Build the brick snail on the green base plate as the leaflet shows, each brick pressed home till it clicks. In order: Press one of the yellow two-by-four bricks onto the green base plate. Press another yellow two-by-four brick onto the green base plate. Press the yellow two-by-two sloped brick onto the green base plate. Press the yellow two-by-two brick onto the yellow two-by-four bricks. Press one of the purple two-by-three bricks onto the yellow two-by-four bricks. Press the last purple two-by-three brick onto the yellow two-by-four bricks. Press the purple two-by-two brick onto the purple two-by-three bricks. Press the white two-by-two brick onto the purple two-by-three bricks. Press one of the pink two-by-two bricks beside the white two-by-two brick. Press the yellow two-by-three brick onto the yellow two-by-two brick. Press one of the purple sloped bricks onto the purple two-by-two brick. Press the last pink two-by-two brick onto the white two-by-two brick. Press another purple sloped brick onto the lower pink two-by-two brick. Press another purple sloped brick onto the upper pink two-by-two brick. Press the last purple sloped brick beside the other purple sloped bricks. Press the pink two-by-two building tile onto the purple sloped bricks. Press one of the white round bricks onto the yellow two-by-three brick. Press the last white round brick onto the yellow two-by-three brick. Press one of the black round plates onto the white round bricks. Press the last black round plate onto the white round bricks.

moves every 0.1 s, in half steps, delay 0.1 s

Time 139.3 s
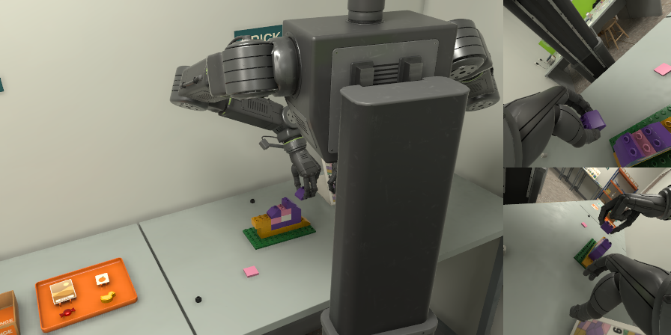C528 R565684561500600500411500455054t512506604i520573606m505573605r492534556l482533550e640603543 L526669535502600502455500589026t513480604i519442605m505442605r492465547l482465542e460589526

L431536515e487510488
L458544506e500520492
L480534503499500502500
hold
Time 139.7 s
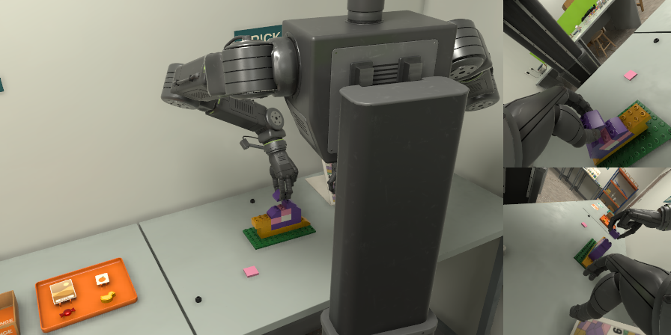C528 R565684561500600500411500455054t512506604i520573606m505573605r492534556l482533550e640603543 L515674538501600500459500591026t513480604i519442605m505442605r491464547l482465542e458590524

hold
hold
L501500498
L499504502
L498512506502500499500
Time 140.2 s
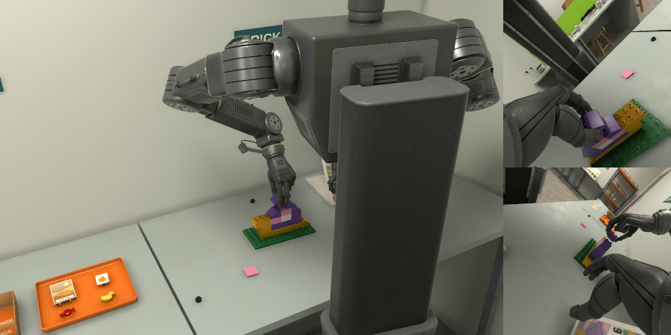C528 R565684561500600500411500455054t512506604i520573606m505573605r492534556l482533550e640603543 L514676538500600500459500591026t513480604i519442605m505442605r491464547l482465542e459591524

L498518506
L499520504
L504516501
L504512499
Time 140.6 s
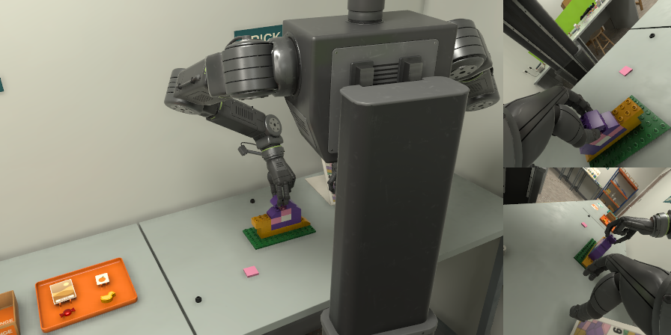C528 R565684561500600500411500455054t512506604i520573606m505573605r492534556l482533550e640603543 L514679539501600501459500591026t513480604i519442605m505442605r491464547l482465542e460593524

L504508499
L503506497
L502504499
L500502500
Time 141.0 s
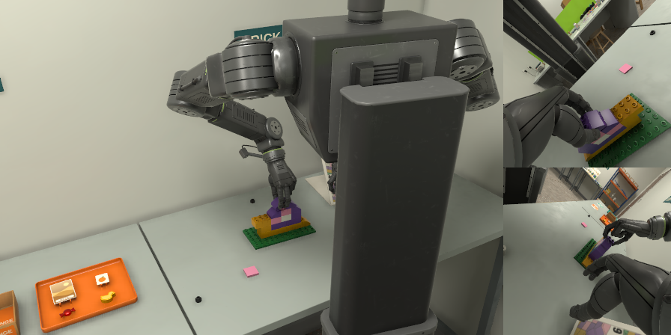C528 R565684561500600500411500455054t512506604i520573606m505573605r492534556l482533550e640603543 L514681539501600501459499591026t513480604i519442605m505442605r491464547l482465542e461594524

L501500498
L502500494
L502500492
hold
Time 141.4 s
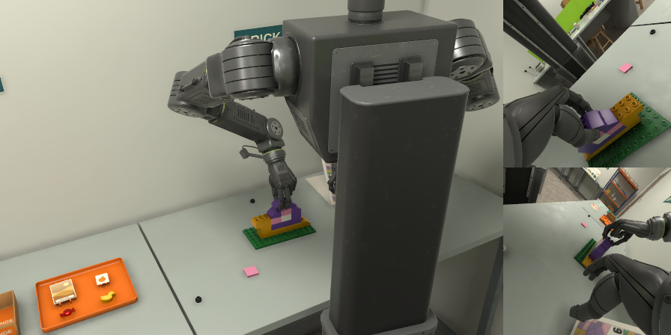C528 R565684561500600500411500455054t512506604i520573606m505573605r492534556l482533550e640603543 L515681539501600501459499591026t513480604i519442605m505442605r491464547l482465542e461595524

L499500498
L498502501
L496510501
L494518498
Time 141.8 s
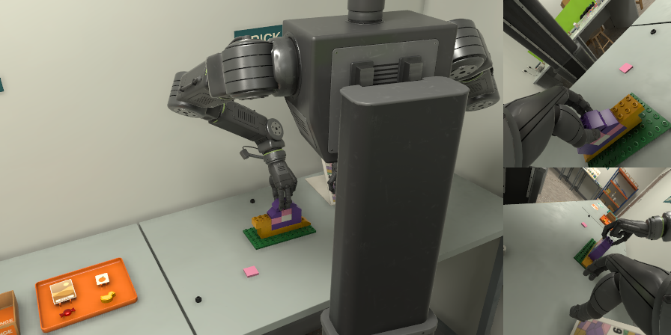C528 R565684561500600500411500455054t512506604i520573606m505573605r492534556l482533550e640603543 L515681539501600501459499591026t513480604i519442605m505442605r491464547l482465542e461595524

L495518496
Lt502471489
hold
hold
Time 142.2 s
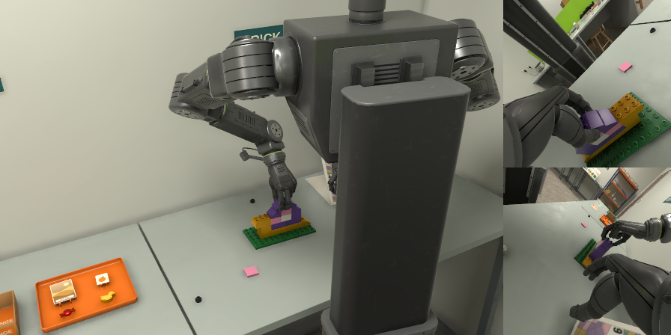C528 R565684561500600500411500455054t512506604i520573606m505573605r492534556l482533550e640603543 L515683539501600501459499591026t513480604i519442605m505442605r491464547l482465542e462596523

Rt500499500i499501500m500499500
Rt501496500i498505500m500490497
Rt500490500i495511499m499472483
Rt500486499i494514498m500467467
Rt500488499i495511498m500476465
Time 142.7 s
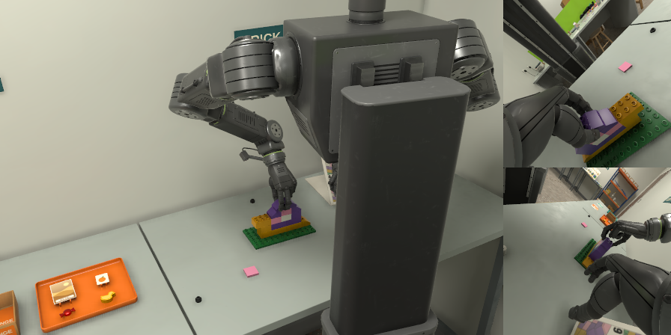C528 R565684561500600500411500455054t513502605i518578606m505560601r492534556l482533550e640603543 L515683539501600501459499591026t512480604i519442605m505442605r491464547l482465542e462596523

Rt500493499m501490477
hold
Rm500499495
Rm500500496
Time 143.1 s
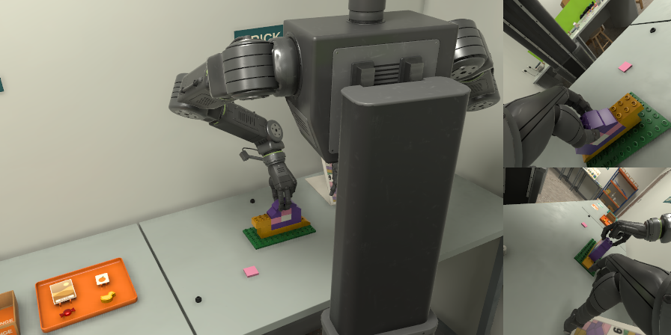C528 R565684561500600500411500455060t512490603i513589604m505536566r492534556l482533550e640603543 L515683539501600501459499591026t512480604i519442605m505442605r491464547l482465542e462596523

hold
Rt500505501i499490499 Lt501484496i499509498m500508498
Rt500509500i499484491 L495506496t501500500i500501500m500501500
Rt500511495i500484488 L495504496t500501500i500499500m500499500
